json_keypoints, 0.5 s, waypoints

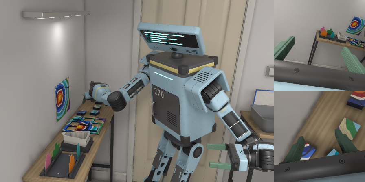R 317 -642 87, 4 -68 -73, -100 -6 0, 71. L 231 506 258, 77 -63 -7, -63 -78 5, 110. Base. Camera 919 1077 782, -49 -82 -31, -87 50 5
{"right": {"points": [312.0, -560.6, 175.3, 362.0, -639.1, 87.0, 271.6, -644.9, 87.4]}, "left": {"points": [137.9, 582.0, 266.5, 189.7, 455.9, 261.5, 271.5, 556.7, 254.9]}, "base": [0.0, 0.0, 0.000]}

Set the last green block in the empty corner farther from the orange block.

{"right": {"points": [308.4, -583.2, 173.6, 315.3, -676.5, 85.9, 233.1, -638.6, 85.8]}, "left": {"points": [137.7, 581.9, 266.6, 189.4, 455.7, 261.5, 271.3, 556.5, 254.9]}, "base": [0.0, 0.2, 0.000]}
